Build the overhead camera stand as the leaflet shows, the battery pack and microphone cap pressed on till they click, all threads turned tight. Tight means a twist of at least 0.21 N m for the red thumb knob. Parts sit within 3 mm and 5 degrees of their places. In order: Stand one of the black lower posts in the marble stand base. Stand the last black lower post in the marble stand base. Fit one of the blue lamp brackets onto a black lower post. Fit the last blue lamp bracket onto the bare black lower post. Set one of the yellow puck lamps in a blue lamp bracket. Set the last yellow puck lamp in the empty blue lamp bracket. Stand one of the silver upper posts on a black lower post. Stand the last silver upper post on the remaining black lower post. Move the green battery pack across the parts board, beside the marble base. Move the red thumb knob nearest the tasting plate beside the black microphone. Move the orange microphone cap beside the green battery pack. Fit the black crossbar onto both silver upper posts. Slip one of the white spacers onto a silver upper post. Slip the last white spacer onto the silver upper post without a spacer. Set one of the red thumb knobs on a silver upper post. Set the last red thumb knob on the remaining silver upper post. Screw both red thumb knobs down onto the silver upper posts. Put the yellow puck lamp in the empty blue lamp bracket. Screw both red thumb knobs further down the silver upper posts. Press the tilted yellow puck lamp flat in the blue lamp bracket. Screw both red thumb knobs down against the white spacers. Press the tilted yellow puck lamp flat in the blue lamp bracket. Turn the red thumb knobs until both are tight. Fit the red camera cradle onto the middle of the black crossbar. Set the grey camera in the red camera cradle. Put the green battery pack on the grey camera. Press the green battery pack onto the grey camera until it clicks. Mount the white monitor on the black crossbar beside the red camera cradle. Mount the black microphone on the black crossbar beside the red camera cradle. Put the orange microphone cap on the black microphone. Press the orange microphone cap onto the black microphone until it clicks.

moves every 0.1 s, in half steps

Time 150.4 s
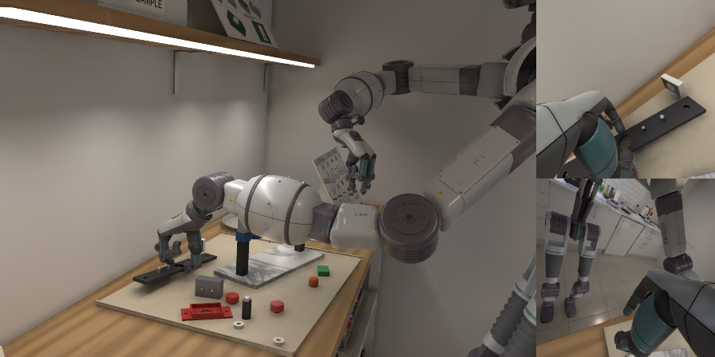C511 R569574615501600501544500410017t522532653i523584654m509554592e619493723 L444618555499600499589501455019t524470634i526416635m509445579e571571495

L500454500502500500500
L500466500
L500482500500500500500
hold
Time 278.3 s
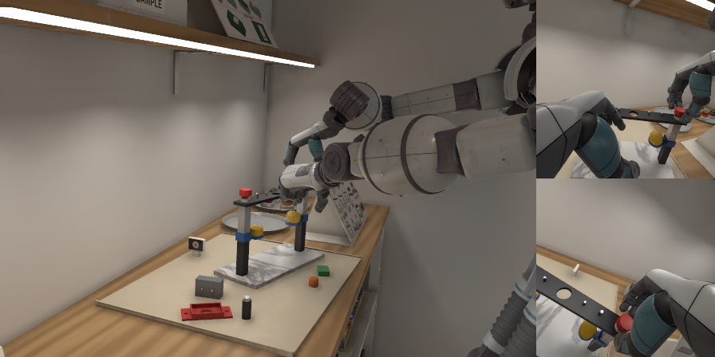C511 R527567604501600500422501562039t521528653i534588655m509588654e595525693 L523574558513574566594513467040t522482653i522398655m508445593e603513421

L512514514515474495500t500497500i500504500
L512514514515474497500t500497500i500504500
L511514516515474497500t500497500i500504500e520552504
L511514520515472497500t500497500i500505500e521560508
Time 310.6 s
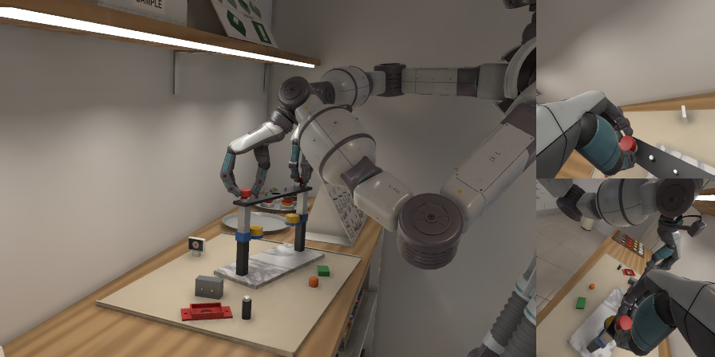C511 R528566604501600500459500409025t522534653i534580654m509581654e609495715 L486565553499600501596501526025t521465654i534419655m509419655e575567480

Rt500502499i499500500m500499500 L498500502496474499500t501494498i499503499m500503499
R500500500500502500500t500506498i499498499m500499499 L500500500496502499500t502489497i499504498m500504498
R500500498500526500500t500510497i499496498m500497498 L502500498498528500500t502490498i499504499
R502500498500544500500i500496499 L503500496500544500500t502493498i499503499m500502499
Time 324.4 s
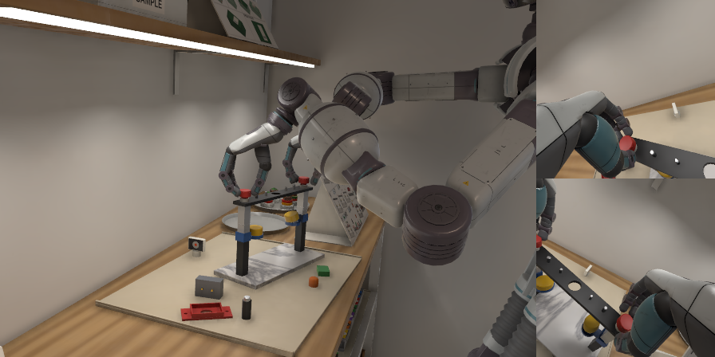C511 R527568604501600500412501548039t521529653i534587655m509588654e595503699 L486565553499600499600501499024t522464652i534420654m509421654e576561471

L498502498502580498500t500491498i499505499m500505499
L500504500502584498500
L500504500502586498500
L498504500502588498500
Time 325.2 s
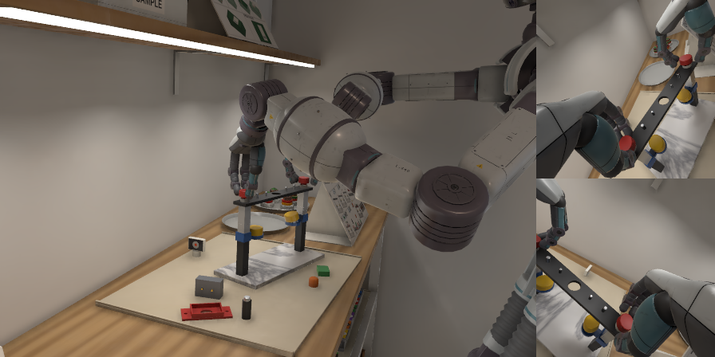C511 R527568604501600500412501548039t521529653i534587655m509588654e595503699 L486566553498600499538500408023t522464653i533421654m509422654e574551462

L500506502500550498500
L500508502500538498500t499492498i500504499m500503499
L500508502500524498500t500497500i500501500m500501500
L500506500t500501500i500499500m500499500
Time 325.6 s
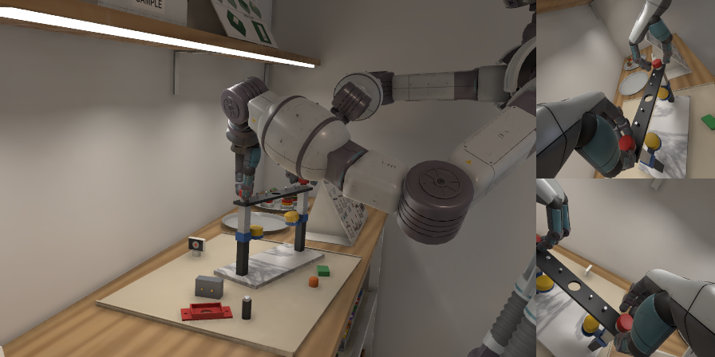C511 R527568604501600500412501548039t521529653i534587655m509588654e595503699 L486566553498600500511500401023t522464653i534421654m509422654e570550466

hold
L500502500t500501500i500499500m500498500
R500500500 Lt500501500i500499500
Lt500503500i500497500m500497500
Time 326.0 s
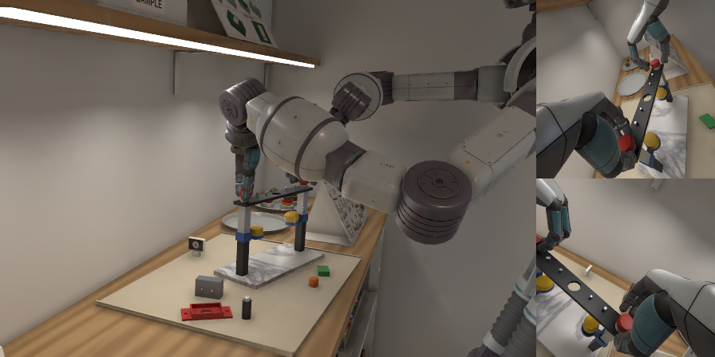C511 R527568604501600500412501548039t521529653i534587655m509588654e595503699 L486567553499600500510500401027t522466653i534419654m509420654e570550466

Lt500506500i500494500m500494500
Lm500493500
Lt500503500
L500500500500498500500i500498501m500498501
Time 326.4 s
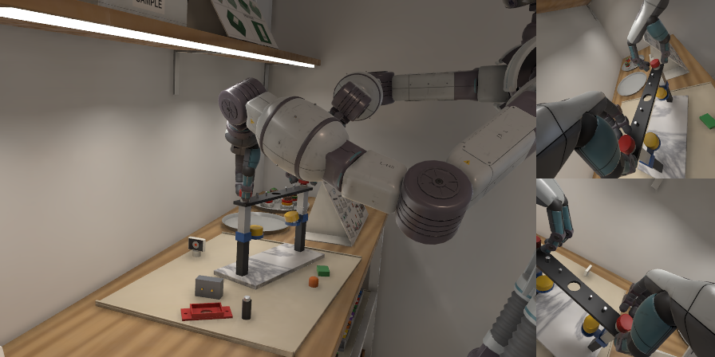C511 R527568604501600500412501548039t521529653i534587655m509588654e595503699 L486567553499600500510500401038t522471653i534414654m509413654e570550466

L500500500500488500500m500499501
L500500500500472500500
L500500500500444500500e531532487
L502500498500416500500e543558500
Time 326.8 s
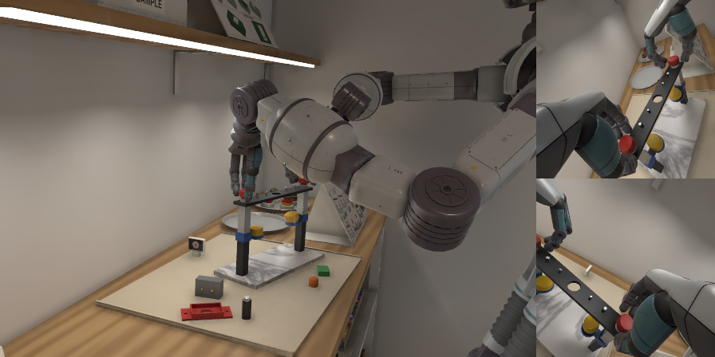C511 R527568604501600500412501548039t521529653i534587655m509588654e595503699 L486567553500600499539500408039t521472653i534412655m509412655e573552464

L504498499500402502500e540556501
L502494500500398502500
L500494502500396502500
L500496502500394502500i500502500m500501500
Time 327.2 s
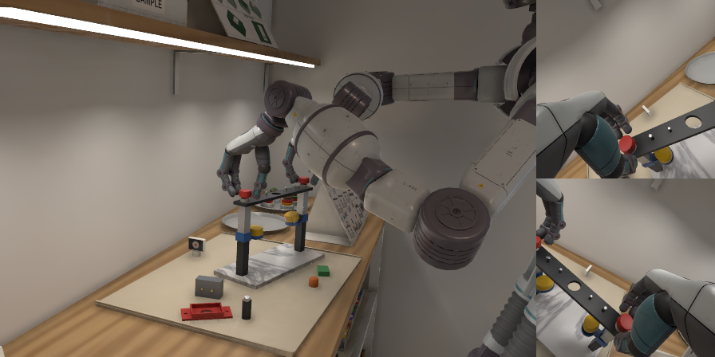C511 R527568604501600500412501548039t521529653i534587655m509588654e595503699 L486566553500600500591500459039t521472653i534412655m509412655e579561466

L500498502498394502500t500497501i500505500m500504500
L500498502498394502500t500494501i500506500m500505500
L502496502498410502500t500491501i500507500m500505500
L502498502496436501500t500495500i500506500m500506500
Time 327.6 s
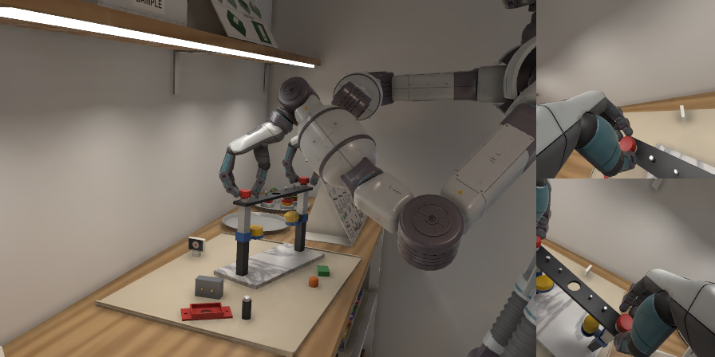C511 R527568604501600500412501548039t521529653i534587655m509588654e595503699 L486565553499600501597501526027t521466654i534419655m509418655e575568480

Lt500499499i500502499m500501499
L500502500496506499500t501495498i499503499m500501499
L500502498498532500500t501490497i499504498m500502498
L500502498500548500500t501488497i499505499m500504499
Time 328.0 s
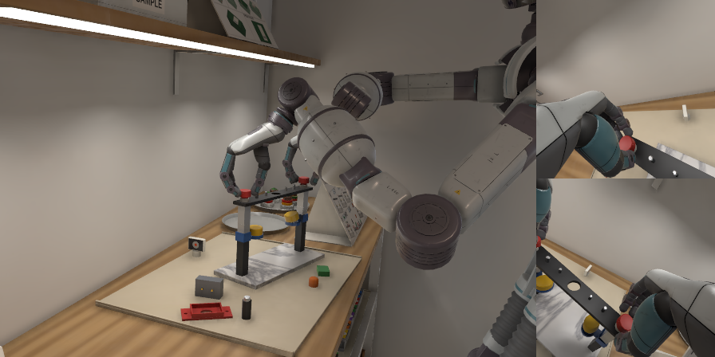C511 R527568604501600500412501548039t521529653i534587655m509588654e595503699 L486566554499600499598501519024t522464653i533421654m509420654e575568481

L500502498500560500500
L500502500500570500500i499506499
L498502498500578498500m500504499
L498502498502584498500
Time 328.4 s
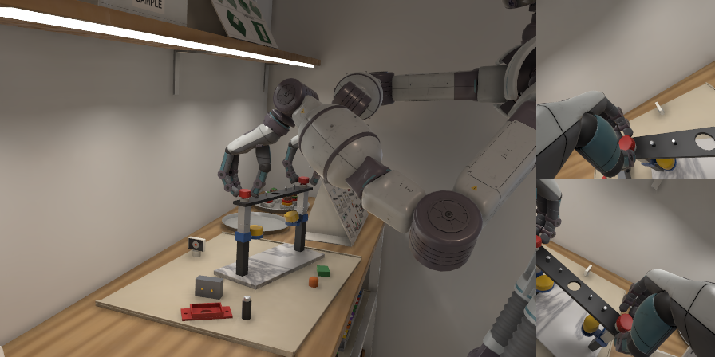C511 R527568604501600500412501548039t521529653i534587655m509588654e595503699 L486566553499600498595500467023t522463653i533421655m509420654e578564470

L498502498502588498500
L498504500502588498500
L498504500502586498500
L498506500502582498500
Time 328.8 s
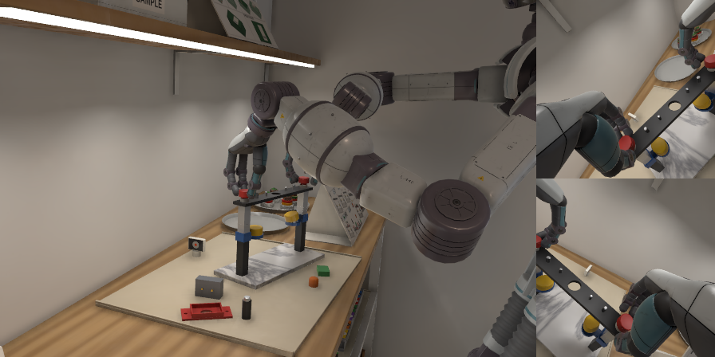C511 R527568604501600500412501548039t521529653i534587655m509588654e595503699 L486566553499600498558500418023t522463653i533421655m509420654e577557464

L498506500502574498500
L498506502502564498500
L498506502500552498500
L500508500500542498500t500491498
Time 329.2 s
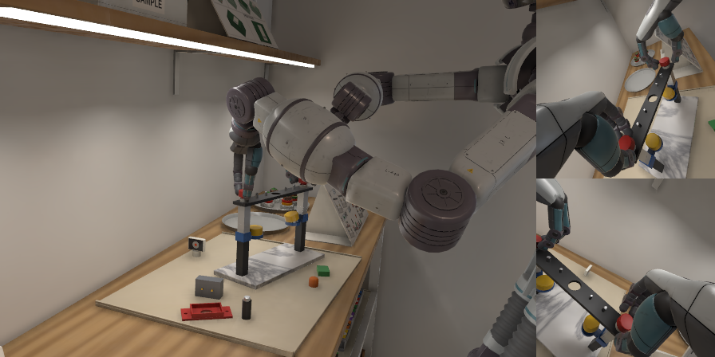C511 R527568604501600500412501548039t521529653i534587655m509588654e595504699 L486566553498600499518500402022t522463653i533421655m509420654e572554467

L500506500500526498500t500496499i500502499m500502499
L500506500500512498500t500501500i500499500m500499500
hold
Lt500501500i500499500
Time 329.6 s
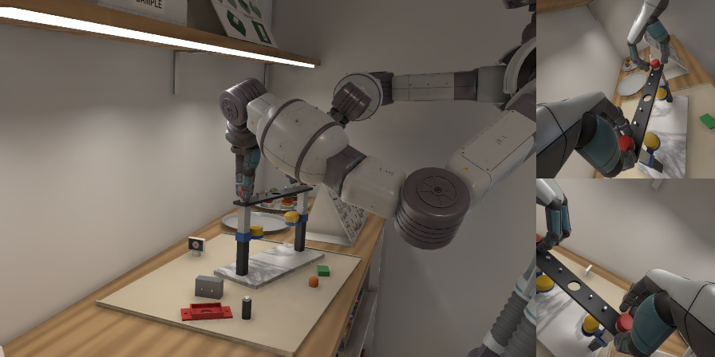C511 R527568604501600500412501548039t521529653i534587655m509588654e595504699 L486567553499600500510500401025t522465653i533420655m509420654e571553469

Li500499500m500499500
Lt500502500i500498500m500498500
Lt500506500i500493500m500494500
Lt500507500i500493500m500494500
Lt500504500m500496501
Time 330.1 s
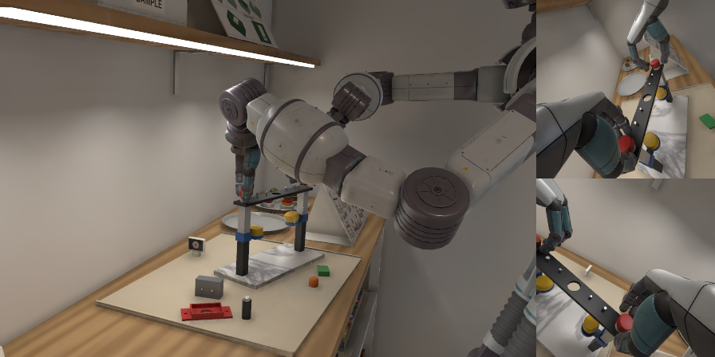C511 R527568604501600500412501548039t521529653i534587655m509588654e595503699 L486567553499600500510500401033t522469653i534416655m509415654e570553469

Lm500498501
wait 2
L500500500500498500500
L500500500500484500500
L500500500500466500500
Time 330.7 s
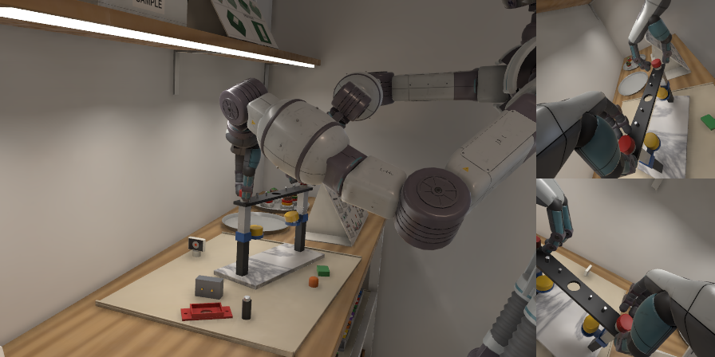C511 R527568604501600500412501548039t521529653i534587655m509588654e595503699 L486567553499600500514500401039t521471653i534412655m509412655e571554468

L500500500500438500500e531518477
L500498500500414500500e541538487
L502496498500402502500e539556507
L502496500500400502500i500501500m500501500
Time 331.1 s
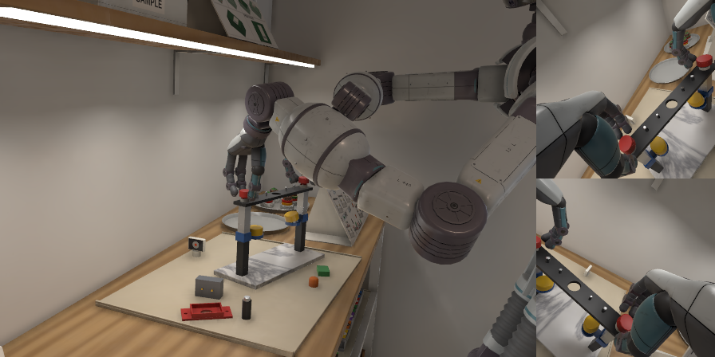C511 R527568604501600500412501548039t521529653i534587655m509588654e595503699 L486566553500600500565500424039t521471653i534412655m509412655e578561466

L502496502500418502500t500496501i500505500m500505500
L500492502500446502500t500493501
L500498500498484502500t500496500i500505500m500505500
L500500498498516502500t500495500i500505500m500505500
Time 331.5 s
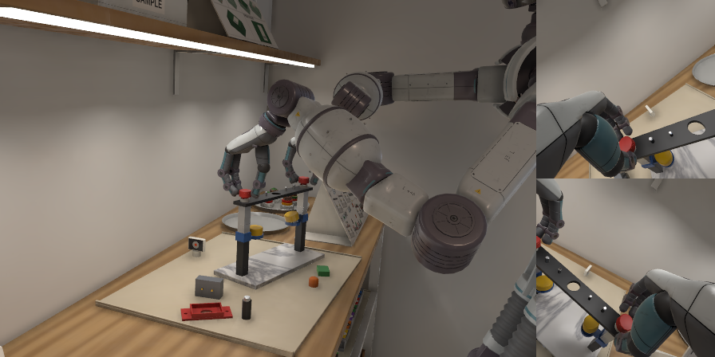C511 R527568604501600500412501548039t521529653i534587655m509588654e595504699 L486566554499600500589500455029t522466654i534417655m509417655e580565469

L498500498500542502500t500498500i500501500m500501500
L498502500500560500500t500495499i500502499m500501499
L498504500500570498500t500491497i499503498m500503498e487480496
L498504500500576498500t500489497i499505499m500505498
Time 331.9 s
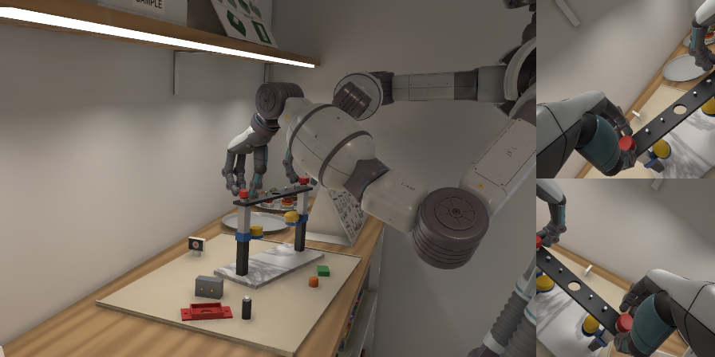C511 R527568604501600500412501548039t521529653i534587655m509588654e595503699 L486566553499600499566500425024t522464653i534420654m509420654e578561466

L498504502502574498500
L500504502500570498500i500505499
L500504500500560498500t500490498
L500506500500546498500t500492498
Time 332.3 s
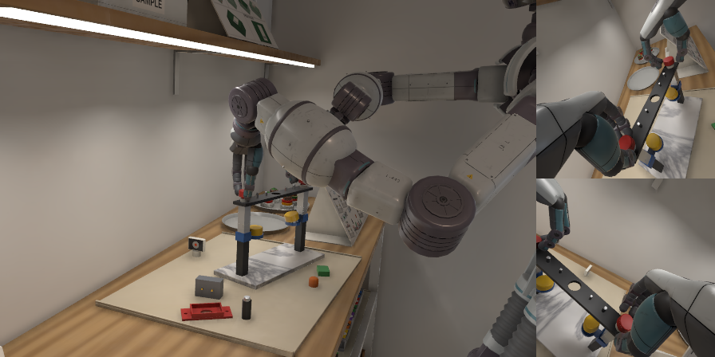C511 R527568604501600500412501548039t521529653i534587655m509588654e595503699 L486566553499600499522500403022t522463653i534421654m509420653e573557469

L500506502500528498500t500497499i499501500m500501500
Lt500501500i499499500m500499500
hold
L500502500500500500500t500501500i500498500m500499500
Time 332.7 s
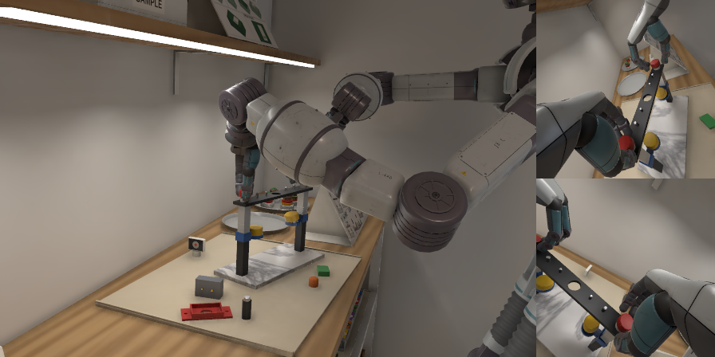C511 R527568604501600500412501548039t521529653i534587655m509588654e595504699 L486567553499600500510500401025t522465653i533420654m509419653e571556471

Lm500499500
Lt500502500i500497500m500497500
Lt499506500i500494500m500494500
hold
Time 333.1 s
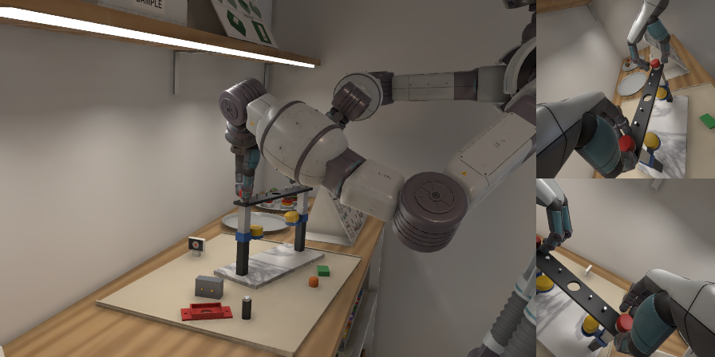C511 R527568604501600500412501548039t521529653i534587655m509588654e595503699 L486567553499600500510500401034t522469653i533415654m509415654e571556471

hold
Lm500498501
Lt500501500m500499501
Li501499500
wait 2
L500502500500486500500
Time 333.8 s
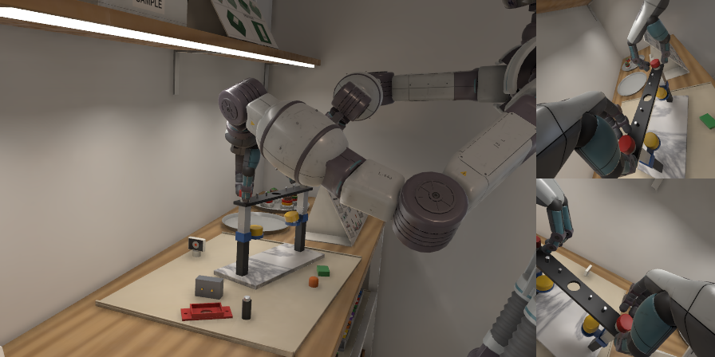C511 R527568604501600500412501548039t521529653i534587655m509588654e595503699 L486567553499600500510500401039t522471653i534412654m509412655e571556471

L500500500500472500500
L502496498500464500500
L502488500500464500500t500499500m500502500
L500492500500466500500t500496500i500504500m500505500
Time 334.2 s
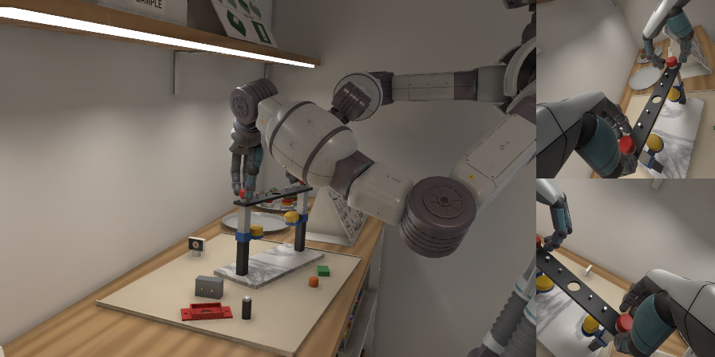C511 R527568604501600500412501548039t521529653i534587655m509588654e595503699 L486566553500600500533500406039t522471653i534412654m509413655e574557468

L500498500500468502500t500492500i500507500m500509500
L500502500500480502500t500490500i500510500m500505500
Lt500497500i500504500m500505500
L500502500500514500500t500503500i500504500m500501500
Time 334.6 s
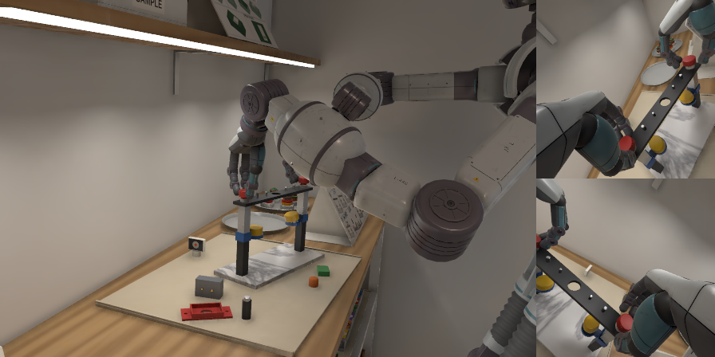C511 R527568604501600500412501548039t521529653i534587655m509588654e595503699 L486565553499600499547500412025t521465653i534420655m509419655e576558466

L500504500500530500500t501492498i499503499m500505498
L498504500500536500500t502480494i498507498m499509496
L498504500500534500500t502471491i498511497m499512495
L498502502500532498500t502474491i498511496
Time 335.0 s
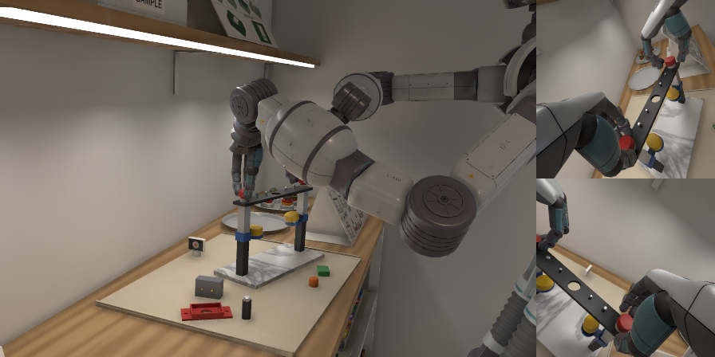C511 R527568604501600500412501548039t521529653i534587655m509588654e595503699 L486566553498600500525500403021t523462652i533421654m509422654e573556468

L500502500500530498500t501475492i498513496m500512495
L500502502500526500500
L502502502498524500500t500476492
L502502500498522500500
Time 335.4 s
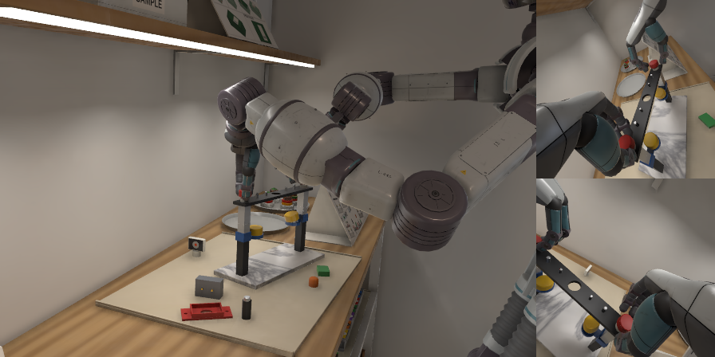C511 R527568604501600500412501548039t521529653i534587655m509588654e595503699 L486566553499600500506500400020t523462653i533422654m509423653e570555471

L500502500500520500500
hold
L500502502498504500500
hold
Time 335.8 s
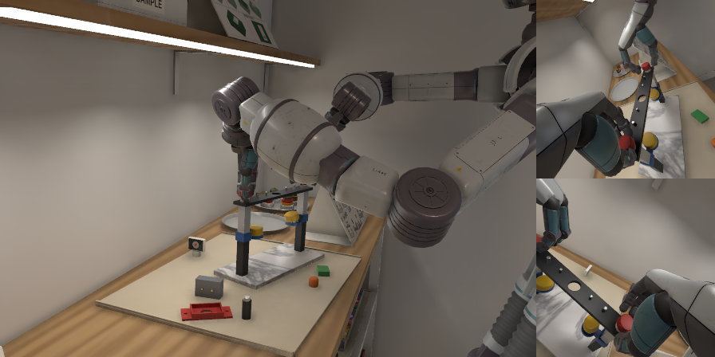C511 R527568604501600500412501548039t521529653i534587655m509588654e595503699 L486566553499600500497500400020t523462653i533422654m509423653e568554473

hold
L500504500500484500500t499475491m499510496
L500504500500472500500t499481494i499509497m500508497
L500504498500478500500t500494498i500503499m500503499
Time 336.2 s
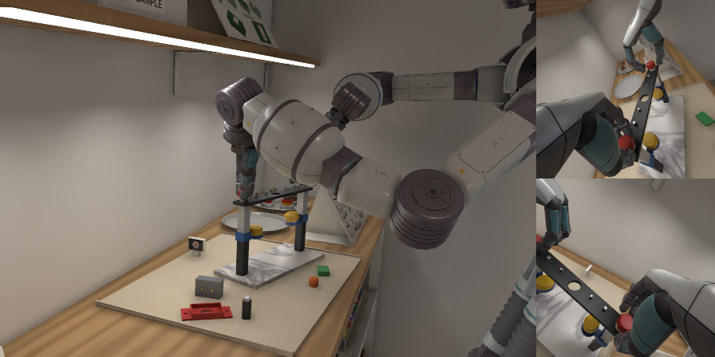C511 R527568604501600500412501548039t521529653i534587655m509588654e595503699 L486567553499600500506500400020t521462652i534422654m509422653e570555471

L500504500t502500500i500499500m500501500
Lt502500500m500500499
Lt502500500i499498500m500499500
Lt501500500
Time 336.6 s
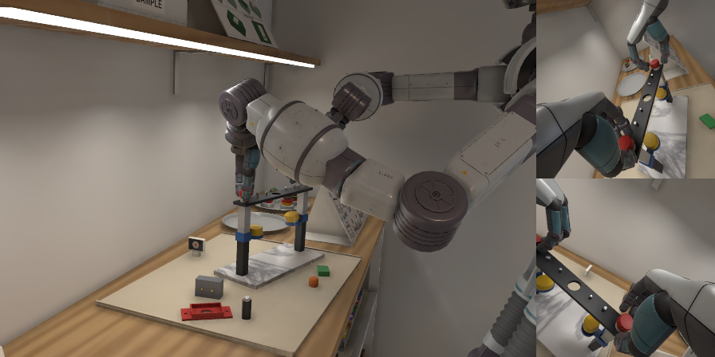C511 R527568604501600500412501548039t521529653i534587655m509588654e595504699 L486567553499600500510500400024t523465653i534420654m509422653e571555471

Lt501502500i500497500m500497500
Lt500506500i500492500m500491500
Lt499508500i500492501m500492501
Lt499505500i500496501
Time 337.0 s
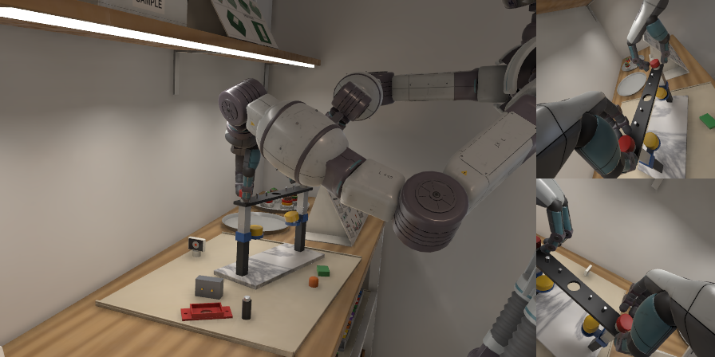C511 R527568604501600500412501548039t521529653i534587655m509588654e595503699 L486567553499600500510500400037t523470653i533413654m509414653e571555471

L500500500500496500500t499502500
L500502500500484500500
L500500498500472500500
L500494498500466500500
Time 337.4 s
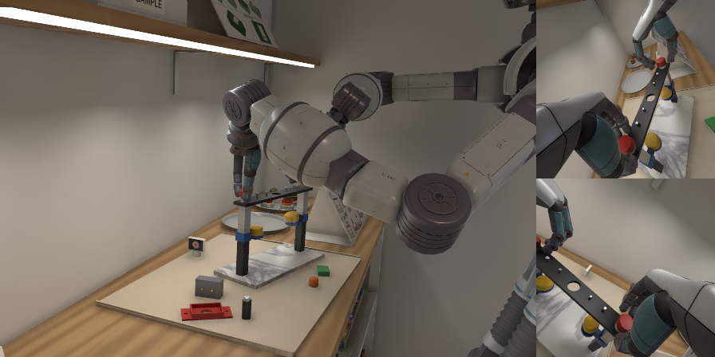C511 R527568604501600500412501548039t521529653i534587655m509588654e595503699 L486567553499600500520500402040t522472653i533413655m509413654e572556469

L500488500500466500500t499499500i500502500m500501500
L500492500500466500500t499495500i500506500m500505500
L500498500500468500500t500492500i500509500m500508500
L500500500500480502500t500489500i500506500m500510500
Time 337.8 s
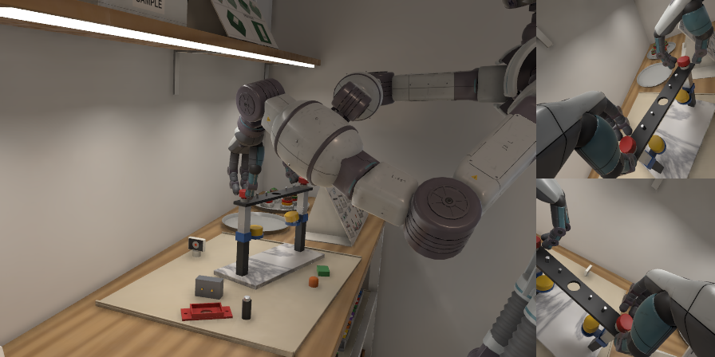C511 R527568604501600500412501548039t521529653i534587655m509588654e595503699 L486566553500600500544500410030t521468653i533418655m509417654e575557466

L500500500500496502500t500495500i500506499m500505500
L500502500500514500500t500501500i500502499m500499500
L500504500500528500500t501492497i499507498m500503498
L500504502500536500500t502480494i499511497m500508496
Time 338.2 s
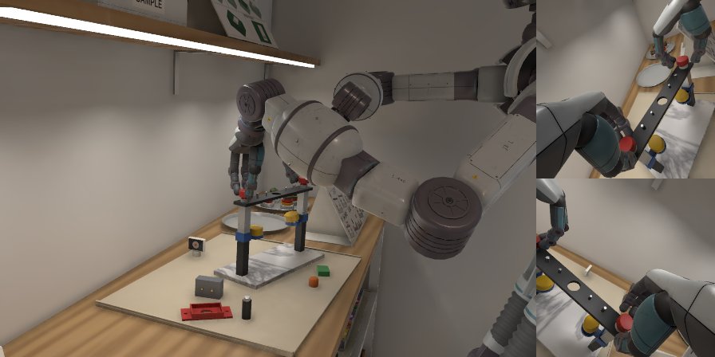C511 R527568604501600500412501548039t521529653i534587655m509588654e595503699 L486566553499600500538500407025t521466653i534421654m509421654e575557467

L500504502500536500500t503473491i498514496m499512495
L500504500500532498500t502475492
L500504500500530498500t502475492i498515496
L500504500500526500500
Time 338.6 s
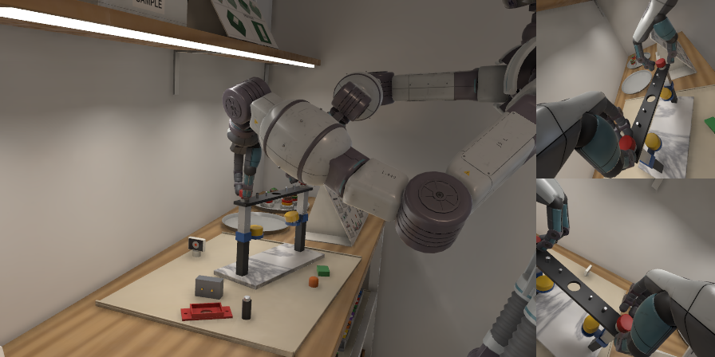C511 R527568604501600500412501548039t521529653i534587655m509588654e595503699 L486566553499600500514500401021t522464652i534422655m508424653e571555470

L500504500498524500500
L500506500498522500500m500509497
L500506502500520500500
L500506500500512500500
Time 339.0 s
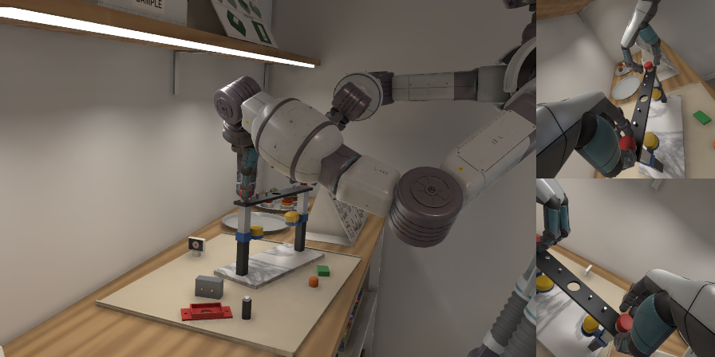C511 R527568604501600500412501548039t521529653i534587655m509588654e595503699 L486566553499600500498500400020t523464652i534422655m508424653e569554472

hold
hold
L500506500498484500500t500477493i497513496m500507497
L500508500498472500500t500484496i498509497m500505498
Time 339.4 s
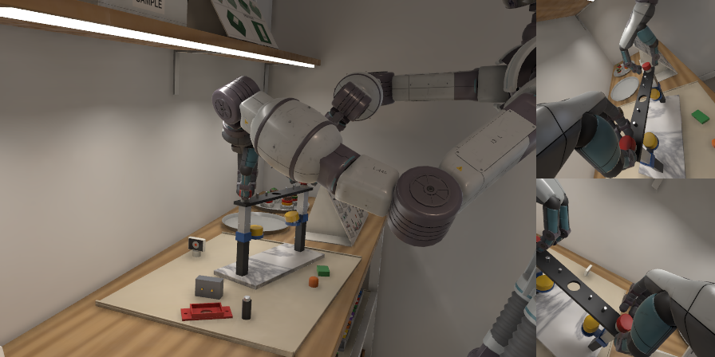C511 R527568604501600500412501548039t521529653i534587655m509588654e595503699 L486566553499600500501500400020t522464652i534422655m508424653e569554472

L500508500500478500500t500495499i500503499m500502499
Lt502500500i501500500m500501500
Lt502500500i500499500m500500499
Lt502500500i500498500m500499500
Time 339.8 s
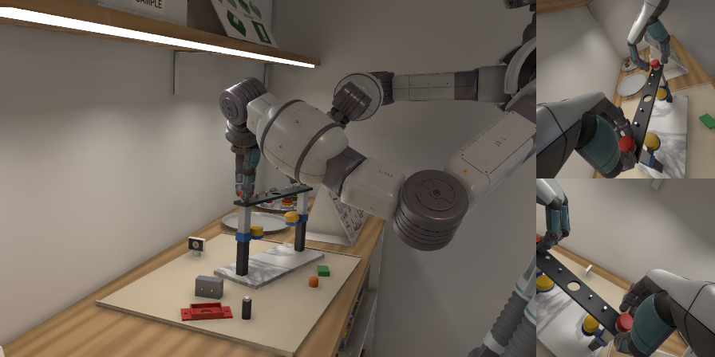C511 R527568604501600500412501548039t521529653i534587655m509588654e595504699 L486567553499600500510500400024t522466653i535422655m508423653e571555470

Lt501500500
Lt501502499i500497500m500497500
Lt500507500i500492500m500491500
Lt500508500m500491501
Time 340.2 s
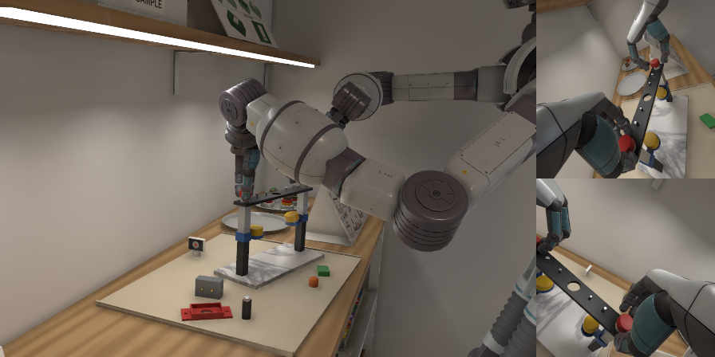C511 R527568604501600500412501548039t521529653i534587655m509588654e595503699 L486567553499600500510500400031t523469652i534417655m508419653e571555470

Lt499505501i499495500
L500500500500496500500t499500501
L500500500500484500500m501499500
L500500500500466500500
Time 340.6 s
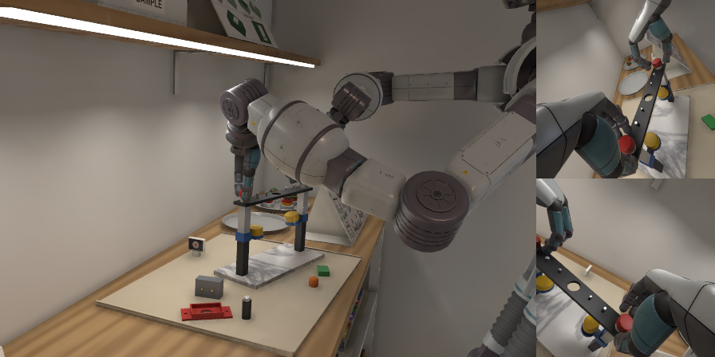C511 R527568604501600500412501548039t521529653i534587655m509588654e595503699 L485567553499600500515500401040t522473654i533413655m509413654e571555470

L502500498500438500500e533520477
L502498498500414500500
L502496498500402502500
L500496500500398502500e524530500
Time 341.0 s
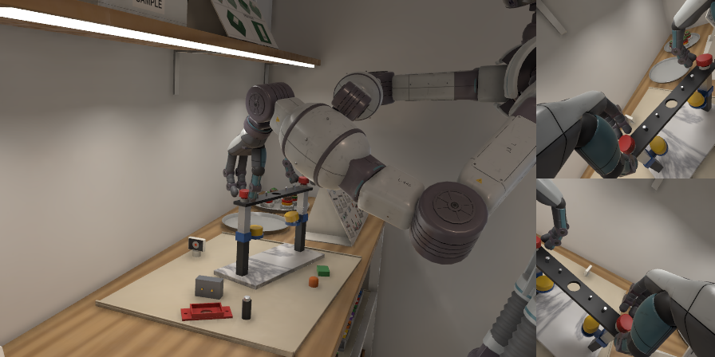C511 R527568604501600500412501548039t521529653i534587655m509588654e595503699 L486567553500600499565499424040t521472654i533413655m509412654e578559465

L500496502500396502500
L499496504500394502500t500497500i500501500m500501500
L500496502500394502500t500494500i500505500m500504500
L502496502498394502500t500493500m500508500
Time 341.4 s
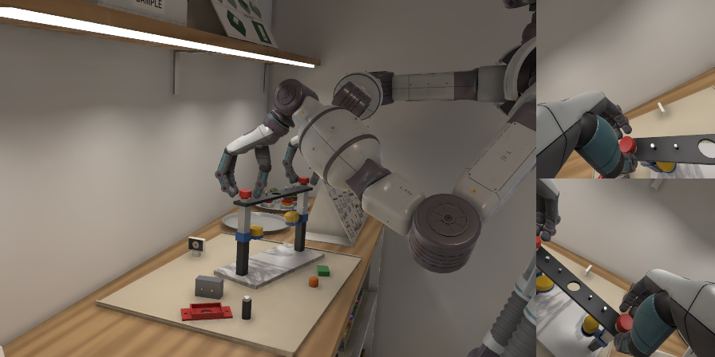C511 R527568604501600500412501548039t521529653i534587655m509588654e595503699 L486566553500600501599500490036t522469654i533414655m509414654e578566473

L502498502496414501500t500494500i500505500m500505500
L502498502496444501500t500495500i500505500m500505500
L500500500496480499500t500498499i500501500m499500500
L500500500498510500500t501494498i500502499m500502499
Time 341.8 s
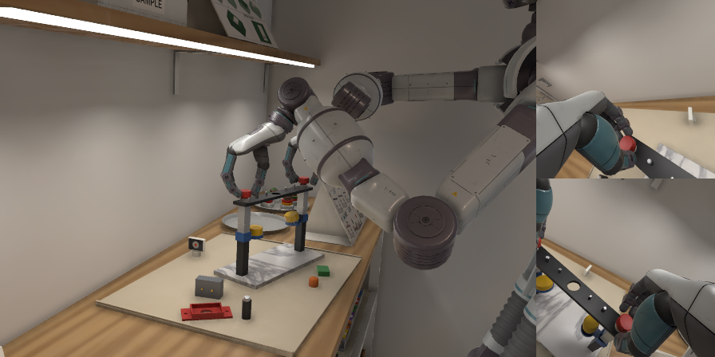C511 R527568605501600500412501548039t521529653i534587655m509588654e595503699 L486565554499600500595501532026t521465654i534419655m509420654e574569484

L500502498498536500500t501490497i500503498m500503498
L500502498500550500500t501489497i499505498m500504498
L500500498500562500500i499506499m500504499
L498502500500572500500
